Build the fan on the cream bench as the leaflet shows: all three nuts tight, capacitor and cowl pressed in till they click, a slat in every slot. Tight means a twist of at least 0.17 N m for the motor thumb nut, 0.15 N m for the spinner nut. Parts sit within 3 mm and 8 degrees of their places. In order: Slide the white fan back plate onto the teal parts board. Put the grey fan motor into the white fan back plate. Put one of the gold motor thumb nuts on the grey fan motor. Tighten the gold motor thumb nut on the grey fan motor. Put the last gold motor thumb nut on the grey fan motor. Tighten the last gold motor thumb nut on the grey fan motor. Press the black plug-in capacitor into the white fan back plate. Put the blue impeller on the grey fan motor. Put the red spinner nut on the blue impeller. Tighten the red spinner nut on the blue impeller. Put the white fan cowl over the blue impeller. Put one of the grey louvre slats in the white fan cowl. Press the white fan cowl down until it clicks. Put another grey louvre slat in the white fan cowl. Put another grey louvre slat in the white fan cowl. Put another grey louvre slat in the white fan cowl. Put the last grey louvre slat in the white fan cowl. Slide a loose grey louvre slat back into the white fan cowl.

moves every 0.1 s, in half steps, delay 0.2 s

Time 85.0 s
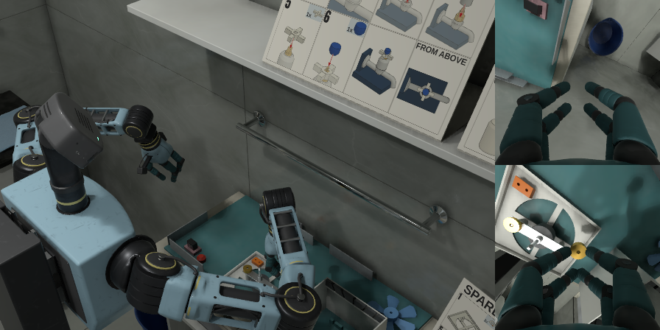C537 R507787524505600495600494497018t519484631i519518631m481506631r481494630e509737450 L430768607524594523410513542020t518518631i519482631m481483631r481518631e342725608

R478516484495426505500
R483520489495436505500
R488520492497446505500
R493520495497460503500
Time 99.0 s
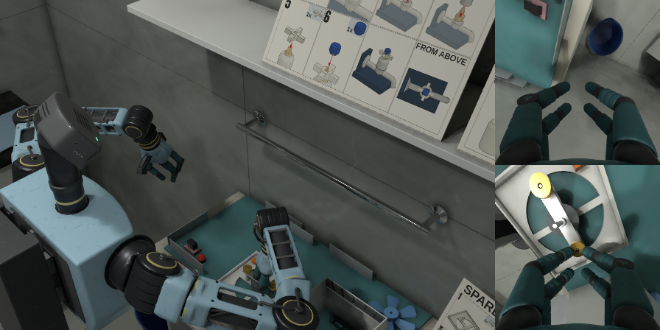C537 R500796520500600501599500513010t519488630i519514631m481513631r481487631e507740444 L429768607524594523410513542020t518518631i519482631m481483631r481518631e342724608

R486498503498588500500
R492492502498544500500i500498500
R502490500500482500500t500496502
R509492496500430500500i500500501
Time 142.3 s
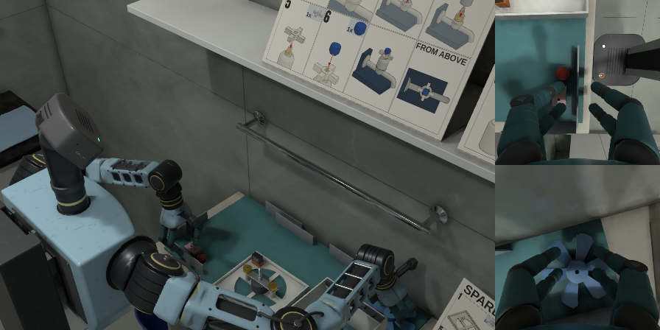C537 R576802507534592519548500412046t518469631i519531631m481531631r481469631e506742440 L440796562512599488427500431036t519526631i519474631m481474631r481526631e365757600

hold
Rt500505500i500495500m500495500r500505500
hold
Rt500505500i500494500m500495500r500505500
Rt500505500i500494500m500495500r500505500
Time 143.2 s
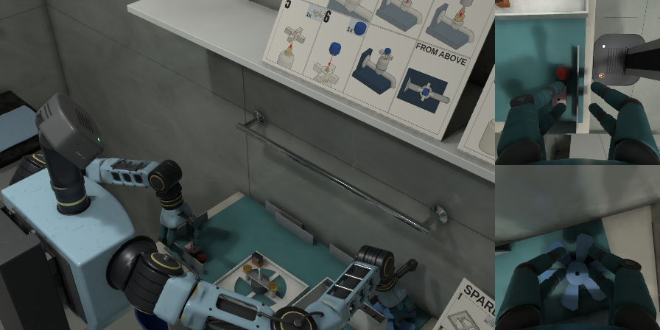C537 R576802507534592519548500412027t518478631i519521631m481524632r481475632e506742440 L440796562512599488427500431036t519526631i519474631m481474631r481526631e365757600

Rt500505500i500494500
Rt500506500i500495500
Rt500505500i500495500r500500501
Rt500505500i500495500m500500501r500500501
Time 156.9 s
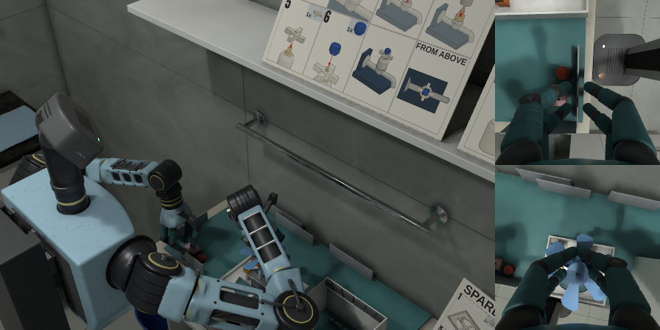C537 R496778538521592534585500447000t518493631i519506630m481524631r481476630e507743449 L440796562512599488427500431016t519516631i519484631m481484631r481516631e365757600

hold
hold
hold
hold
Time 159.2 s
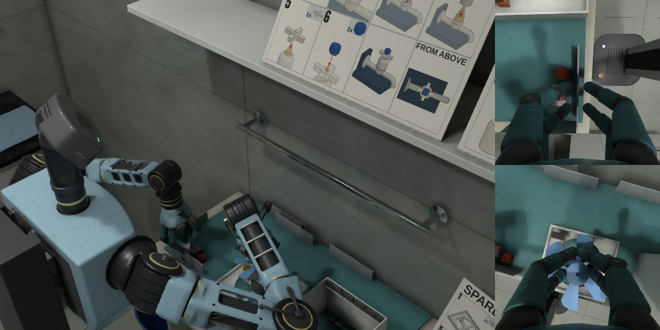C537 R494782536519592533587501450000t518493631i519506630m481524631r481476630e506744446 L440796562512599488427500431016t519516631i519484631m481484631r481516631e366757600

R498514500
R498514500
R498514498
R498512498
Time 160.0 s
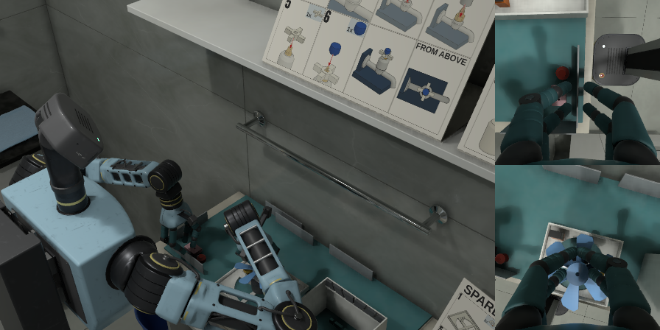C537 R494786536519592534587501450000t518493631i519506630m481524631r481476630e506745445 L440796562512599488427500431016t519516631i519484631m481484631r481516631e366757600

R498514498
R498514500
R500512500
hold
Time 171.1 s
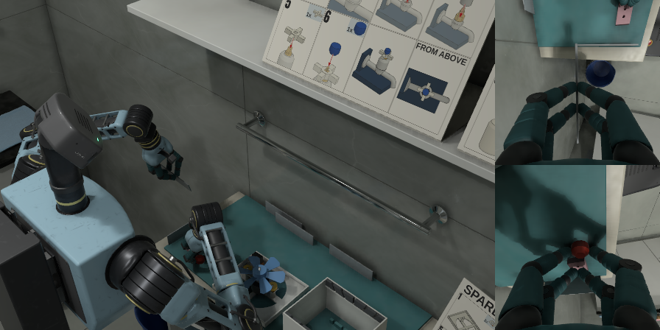C537 R449805564479590537413500451022t518485631i519523631m481507631r481494632e479776472 L430768607524594523431533435000t519506631i519492630m481493631r481507631e344736606

Rr500512494
Rt500507497i500488496m500490495r500510495
Rt500506498i500489497m500492496r500508496
Rt500503499i500494498m500496498r500504498
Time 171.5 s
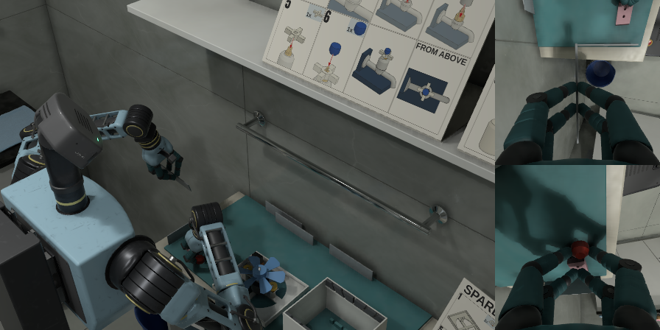C537 R449805564479590537413500452020t518486630i519522631m481506630r481495630e479776472 L430768607524594523431533435000t519506631i519492630m481493631r481507631e344736606

Ri500493498r500505498
Rr500504498
R500498498t500504499
R503488495i500494499
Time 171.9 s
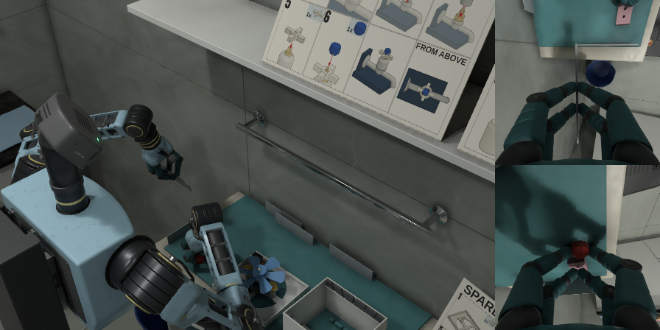C537 R449805564479590537413500452021t518485630i519522631m481507630r481494630e479776472 L430768607524594523431533435000t519506631i519492630m481493631r481507631e344736606

R508474492
R528462479e512494489
R548456467
R573448451i500492498m500495498r500505498
R591438439500504500500t500505498i500490497m500494497r500507497
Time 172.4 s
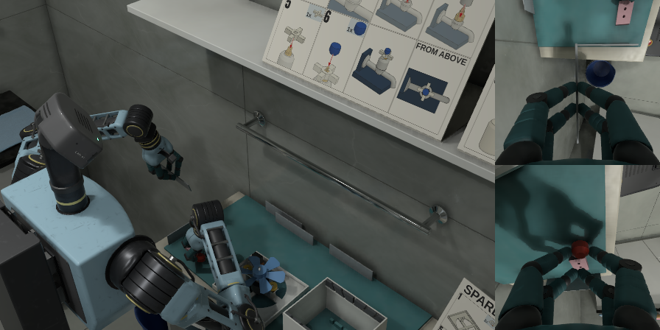C537 R452801562479590537413500452021t518485630i519523631m481507630r481494630e481775470 L430768607524594522431533435000t519506631i519492630m481493631r481507631e344736606

R606428432500516500500t500506498i500489497m500492496r500508496
R611422426500530500500t500507498i500488497m500491496r500509496
R612428424500536500500t500508497i500487496m500490495r500511495
R610442422498534500500t500509497i500485496m500489495r500512495
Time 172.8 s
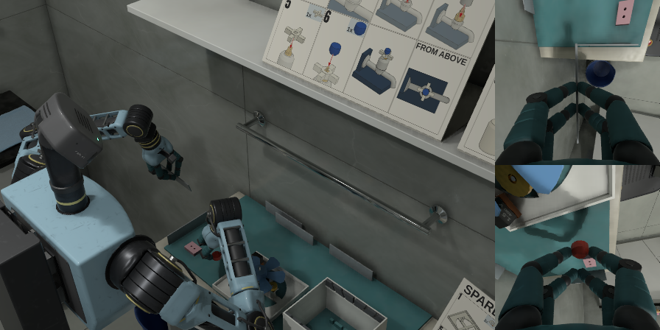C537 R467791553481590539410500456020t518485630i519522631m481506630r481494630e488771461 L430768607524594522431533435000t519506631i519492630m481493631r481507631e344736606

R599462429
R585480438498512500500r500511494e513478440
R564496455500504500500e506486454
R543506470
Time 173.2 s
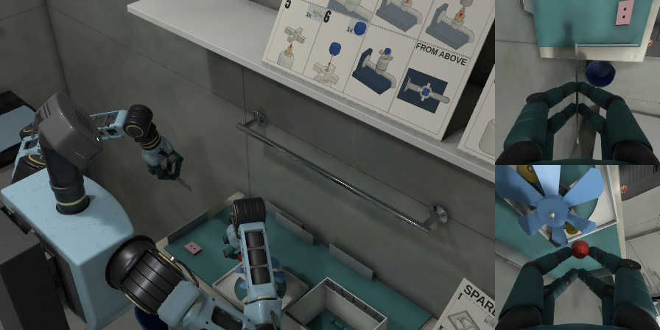C537 R484782541487590541404500471020t518486630i519522631m481506630r481495630e493767449 L430768607524594522431533435000t519506631i519492630m481493631r481507631e344736606

R523508483t500507498i500488496m500490496r500509496
Rt500504499i500492498m500495498r500505498 Lt500488494r500477486
Rt500503499i500493498m500496498r500504498
Rr500504498
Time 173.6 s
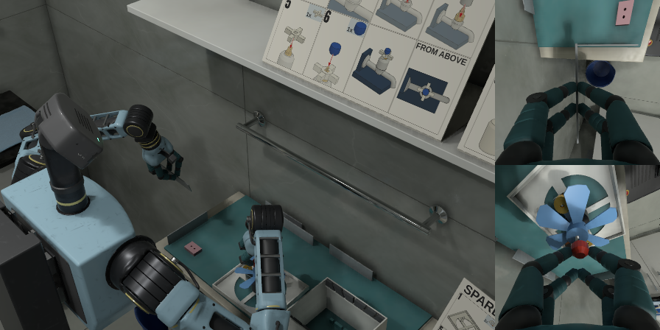C537 R491783536488590541404500472020t518486631i519522631m481506630r481495630e493766444 L430768607524594523431533435000t519506631i519492630m481493631r481507631e344736606

Ri500494498
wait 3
R498500498
hold
hold
R498500500
R500502500500502502500
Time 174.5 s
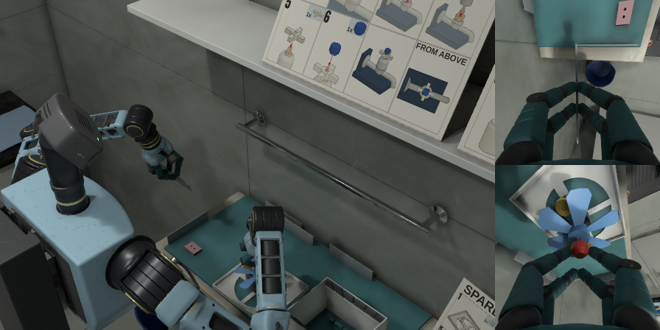C537 R491783536488590541404500472021t518485631i519522631m481507630r481494630e493766444 L430768607524594523431533435000t519506631i519492630m481493631r481506631e344736606

R500506500
R500506500
R500508498
R500510498
R500514498
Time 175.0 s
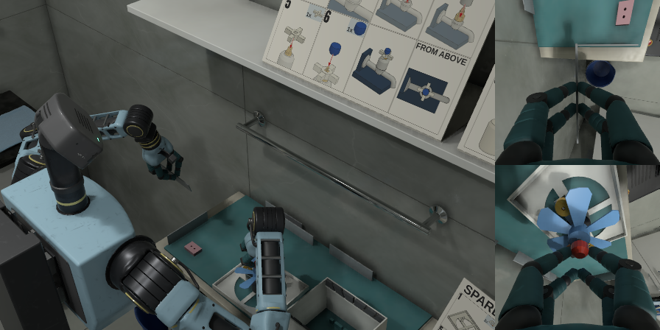C537 R492784537487590542404499473021t518485631i519522631m481507630r481494630e492766444 L430768607524594523431533435000t519506631i519492630m481493631r481506631e344736606

R498514498
R498512498
hold
Rt500505499i500493498m500495498r500505498
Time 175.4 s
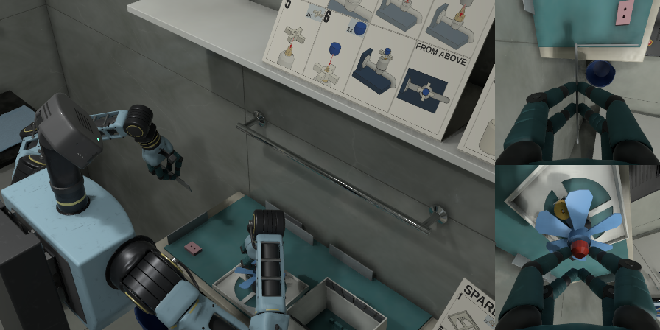C537 R492786537488590542404499473021t518485631i519522631m481507630r481494630e492766443 L430768607524594523431533435000t519506631i519492630m481493631r481506631e344736606

R498498498t500506498i500492498m500493497r500507497
Ri500491498
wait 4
Rt500504499i500494499m500495498r500505498
Rt500501500i500498500m500499500r500501500
Rt500499500i500501500m500501500r500499500
Rt500497500i500503500m500503500r500497500
Rt500495500i500506500m500507500r500493500
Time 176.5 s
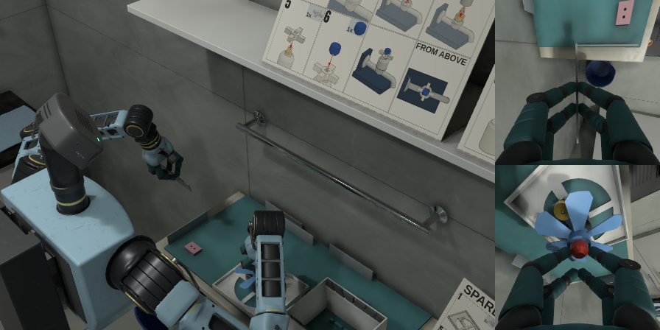C537 R492786536488590541404499473022t518484631i519522631m481508630r481494631e492766443 L430768607524594523431533435000t519506631i519492630m481493631r481506631e344736606

R500500500t500489499i500510499m500515500r500483500
Rt500493500i500505500m500514501
Rt500497500i500499500m500510500r500489500
Ri500495500m500505500
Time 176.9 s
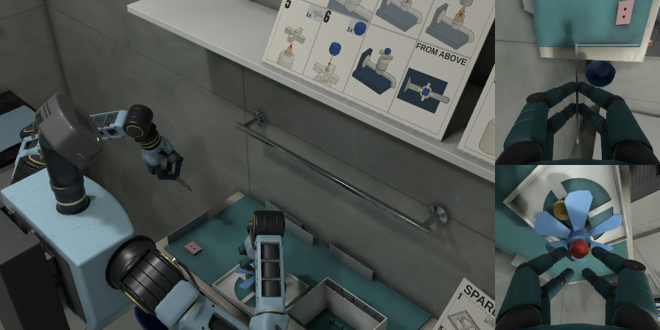C537 R492786537487590541404499473039t518474631i519530631m481520631r481480631e492766444 L430768607524594523431533435000t519506631i519492630m481493631r481506631e344736606

hold
Rr500499500
Rm500501500
hold
hold
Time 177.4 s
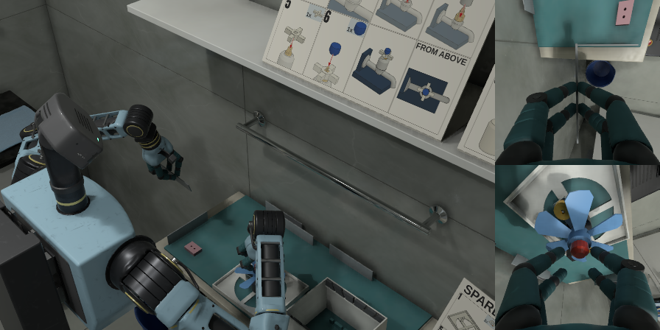C537 R492786537488590542404499473034t518475631i519525631m481525631r481476631e492766444 L430768607524594523431533435000t519506631i519492630m481493631r481506631e344736606

R495484497t500507500i500493500m500493500r500507500
R491472498499494496500t500501500i500498500m500498500r500502500
R487472497500464482500t500505499i500492498m500492498r500508498
R482484494499430467500t500505500i500495500m500495500r500504500
R484496491499404457500t500504500
R483502489498392453500t500504501i500497501m500497501r500503501
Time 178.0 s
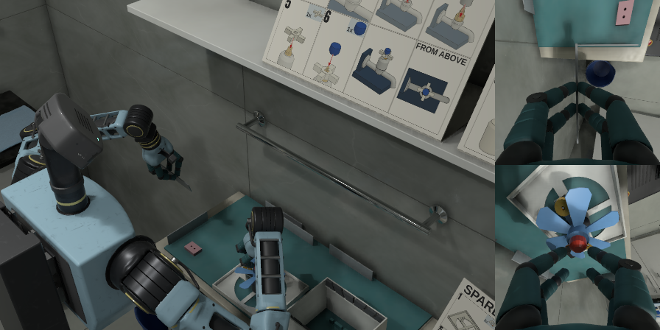C537 R490783536488591540407504463024t518479631i519520630m481519630r481481630e494764445 L430768607524594523431533435000t519506631i519492630m481493631r481506631e344736606

R485504487498388455500t500501500i500499500m500499500r500501500
R488504484498386455500t500505499i500493498m500493498r500507498
R492504481497384458500t500502500i500498500m500498500r500502500
R494504481495384460500t500504499i500495499m500495499r500504499
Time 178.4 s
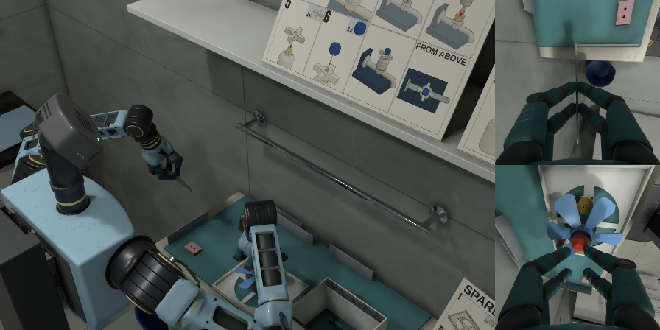C537 R488783535490594532448523418016t518484631i519516631m481516631r481484631e498759446 L430768607524594523431533435000t519506631i519492630m481493631r481506631e344736606

R498504482496382464500t500504498i500494498m500495498r500505498e513480505
R500504482495382466500t500499501i500501501m500502501r500499501
R504504483493382469500t500498501
R509504484494382471500i500503502
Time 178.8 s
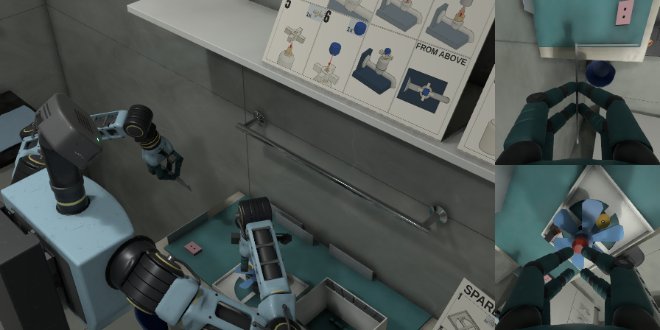C537 R487784532493597525515526404007t518489630i519512630m481510629r481489629e501755447 L430768607524594523431533435000t519506631i519492630m481493631r481506631e344736606

R511502485492380475500i500502501 Lt500489495m500524485
R513500487491380477500
R516498490491378479500
R517498492489378480500
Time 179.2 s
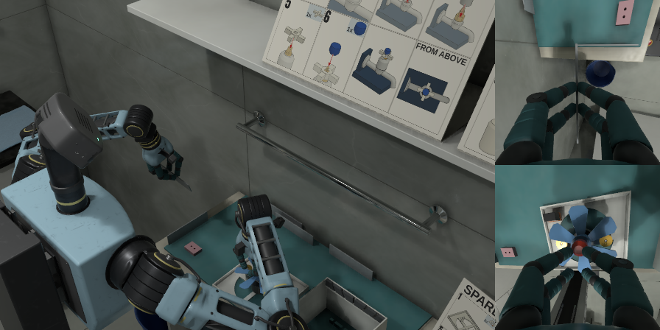C537 R489785529495599517575515435012t518486631i519514631m481514631r481486631e503751448 L430768607524594523431533435000t519506631i519492630m481493631r481507631e344736606

R518498496490378484500
R516498500489378486500
R517496502487378488500
R515496505488384490500e515470530
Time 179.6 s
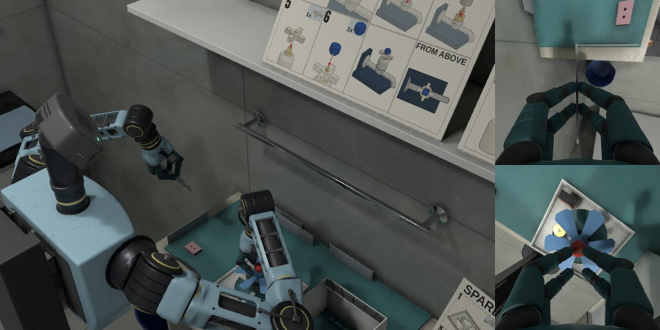C537 R492785528497600508600503498012t518486631i519515631m481514631r481486631e505748451 L430768607524594523431533435000t519506631i519493630m481493631r481507631e344736606

R511496504490416494500e513474520
hold
R502498500
hold
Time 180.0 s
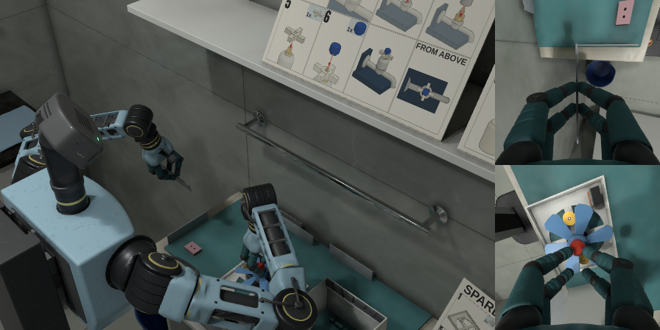C537 R494784529500600501585500553012t518486631i519515631m481514631r481486631e507744455 L430768607524594523431533435000t519506631i519493630m481493631r481507631e344736606

hold
hold
R500510498
R498518498500508500500
R491518496500546500500
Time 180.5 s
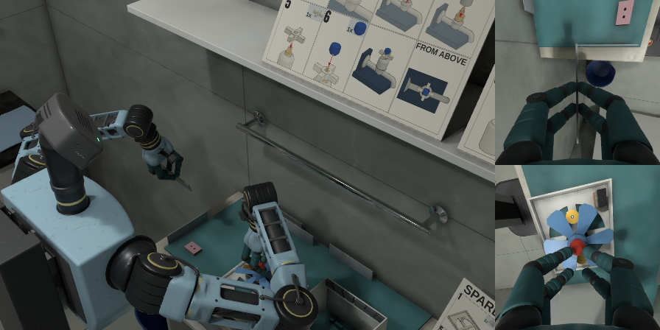C537 R495784529500600500582500557012t518486631i519515631m481514631r481486631e507744455 L430768607524594523431533435000t519506631i519493630m481493631r481507631e344736606

R484510493500590500500
R478508493500624500500
R476508495500642500500i500499499e497508503
R477506499500648500500e497506507
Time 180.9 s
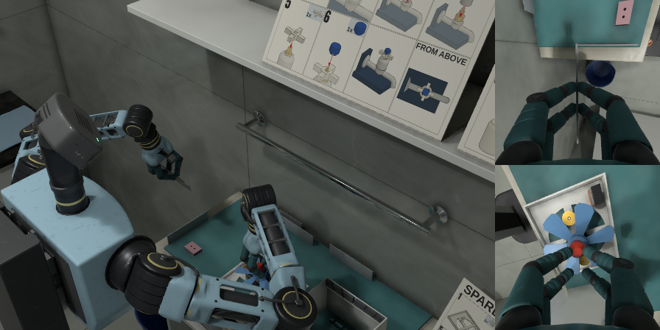C537 R493786529500600500595500530013t518486631i519515631m481514631r481486631e507745454 L430768607524594523431533435000t519506631i519493630m481493631r481507631e344736606

R477506505500648500500t501500501i500498500e499506513
R477506509498648500500e500500520
R480506513498648502500e499504523
R485506516498650502500i500497500e501494524
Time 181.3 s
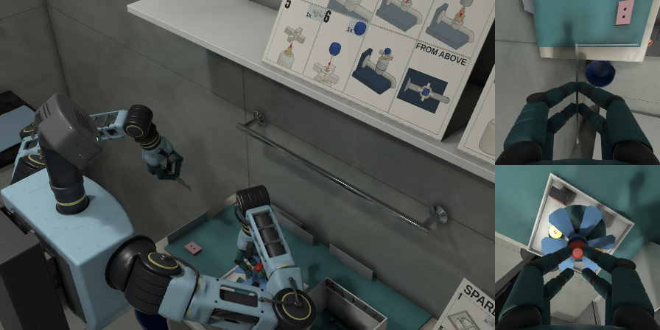C537 R490786529501600501587500451014t518485631i519516631m481514631r481486631e506746456 L430768607524594523431533435000t519506631i519493630m481493631r481507631e344736606

R488506519500650502500e499500525
R492506520500650500500e499500525
R497506521500648500500i500496500e500496527
R503506522500648502500e498500521
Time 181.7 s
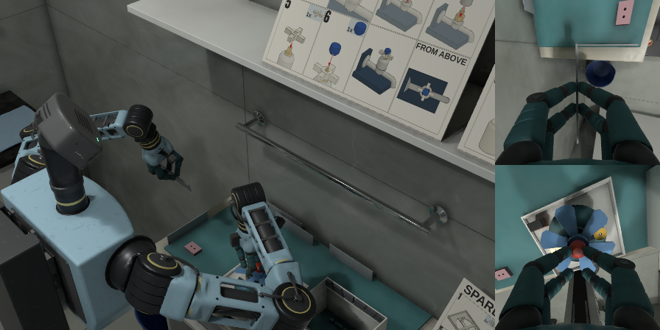C537 R488786532501600500522500402014t519485632i519516631m481514631r481486631e507745460 L430768607524594523431533435000t519506631i519493630m481493631r481507631e344736606

R507506521500650502500t500501499
R510506518500650502500e497504515
R516506515500650502500i500496499e500498510
R519506512500648502500
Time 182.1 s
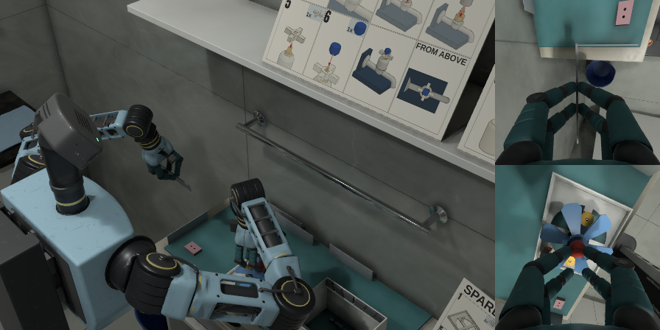C537 R488786535501600500442500418014t519485631i519515632m481514631r481486631e506745463 L430768607524594523431533435000t519506631i519493630m481493631r481507631e344736606

R520506508502648500500t499502500i500496499
R521506502502648500500
R522504499502642500500e503496493
R516506497502604500500e503492495
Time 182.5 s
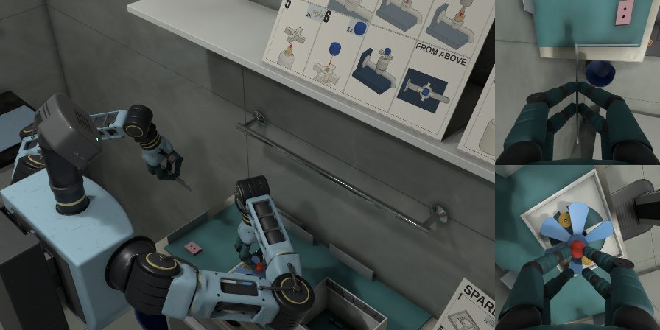C537 R491786537500600499401500488014t519484631i519515631m481514631r481486631e506746464 L430768607524594523431533435000t519506631i519493630m481493631r481507631e344736606

Rt500503499e503492495
hold
Ri500496499
R500504500t500504499
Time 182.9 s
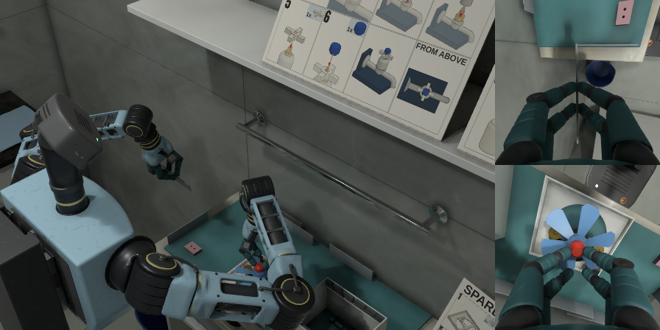C537 R494786537500600499409501541014t518484631i519514631m481514631r481486631e507745463 L430768607524594523431533435000t519506631i519493630m481493631r481507631e344736606

hold
R500500500t501504499
R500492500
R496488501500474500500t501505499
R488490503500430500500
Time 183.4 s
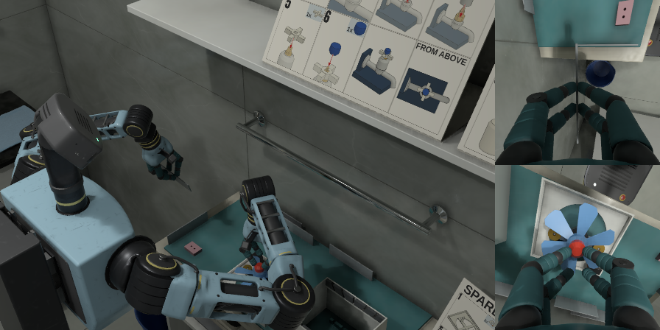C537 R494786537500600499409501542013t519485631i519514631m481514631r481486631e507745463 L430768607524594523431533435000t519506631i519493630m481493631r481507631e344736606

R480494500500390500500
R477496497500366502500t499501500
R476498493500356502500t499500500i500501500
R477498491500354500500t499499500i500503500
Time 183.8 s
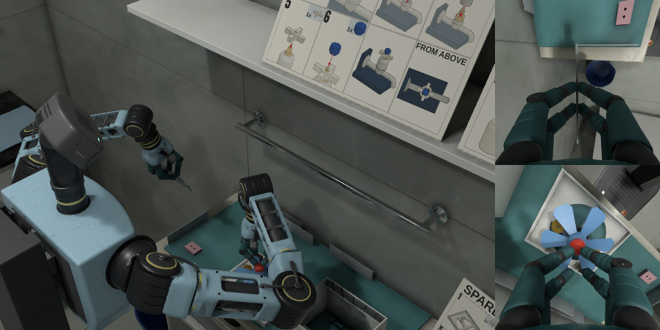C537 R491785538500600499400500494006t519489630i519511630m481514631r481486631e507743464 L430768607524594523431533435000t519506631i519493630m481493631r481507631e344736606

R480500486500354500500t500497501i500503501
R482498482500354500500
R487500478500352500500
R490498475500352502500t500499500
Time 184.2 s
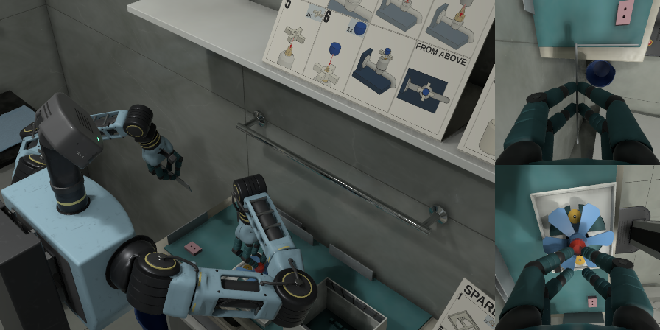C537 R488785536501600500437500422011t518487631i519514631m481514631r481486631e508741463 L430768607524594523431533435000t519506631i519493630m481493631r481507631e344736606

R497500476500352500500
R501500475500352500500
R505500474500354500500
R509498477500354502500
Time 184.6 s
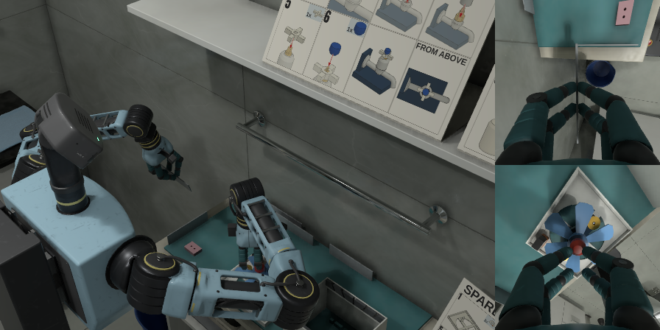C537 R487785532501600500516500401012t519486631i519514631m481514631r481486631e509738459 L430768607524594523431533435000t519506631i519493630m481493631r481507631e344736606

R514498480500352500500
R517500484500352500500
R518500488500352500500
R521498491500352500500
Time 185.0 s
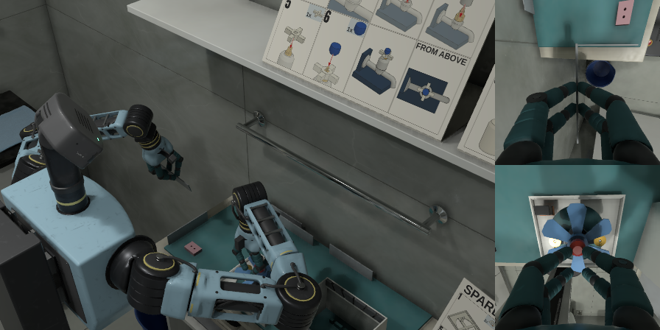C537 R489785529500600500584500446012t519486631i519514631m481514631r481486631e510736455 L430768607524594523431533435000t519506631i519493630m481493631r481507631e344736606

R524498497500352500500
R523500501500354500500
R517504504500378500500
R511512502500422500500
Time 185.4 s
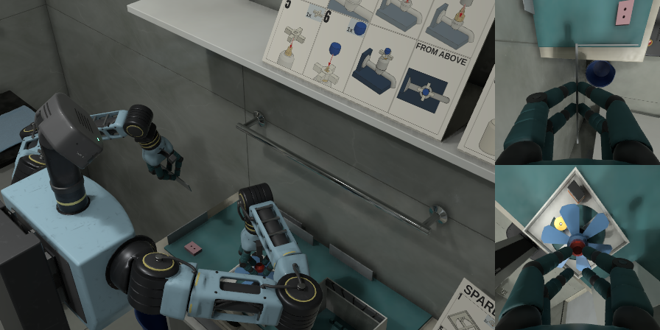C537 R493785528500600500597500526012t519486631i519514631m481514631r481486631e510734454 L430768607524594523431533435000t519506631i519493630m481493631r481507631e344736606

R500516500500488500500
R490512494500556500500
R482508492500608500500
R478508495500636500500e498508502
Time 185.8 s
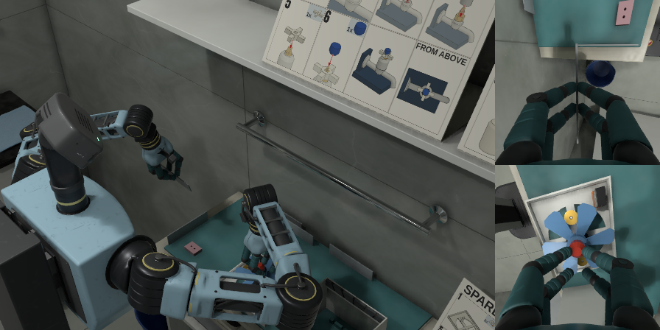C537 R494786529500600500589500546013t518485631i519515631m481514631r481486631e510734454 L430768607524594523431533435000t519506631i519493630m481493631r481507631e344736606

R477506497498646500500
R476506501498648500500
R477506507498650500500i500499500
R478506511498650500500
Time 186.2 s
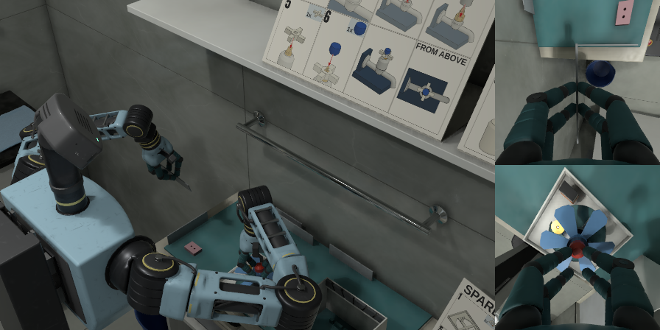C537 R491786529500600501596500471013t518485631i519515631m481514631r481486631e510736454 L430768607524594523431533435000t519506631i519493630m481493631r481507631e344736606

R481506515500650500500t501501500
R485506518500650500500
R490506521500650500500
R495506522500650502500t500501500
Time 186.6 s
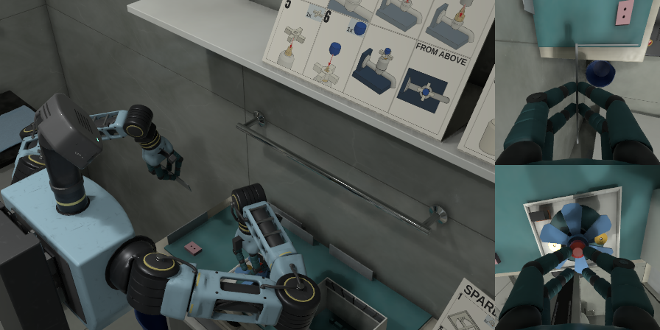C537 R488786531501600501542500409013t519485631i519515631m481514631r481486631e509738458 L430768607524594523431533435000t519506631i519493630m481493631r481507631e344736606

R501506522500650502500i500498500
R505506521500650502500
R508506519500650502500
R514506515500650502500
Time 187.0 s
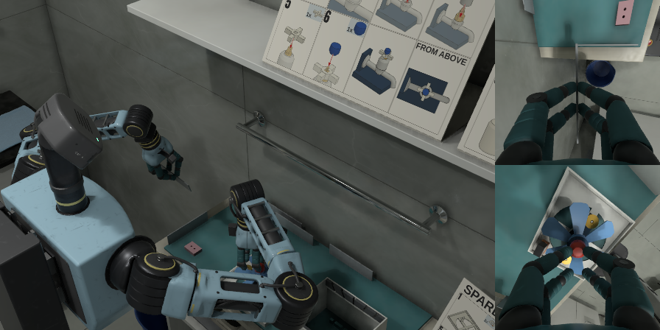C537 R488786535501600500461501408013t519486631i519515631m481514631r481486631e508741462 L430768607524594523431533435000t519506631i519493630m481493631r481507631e344736606

R517506513500650500500
R518506508500650500500i500498500
R521506503500650500500
R522506499502650500500i500498500
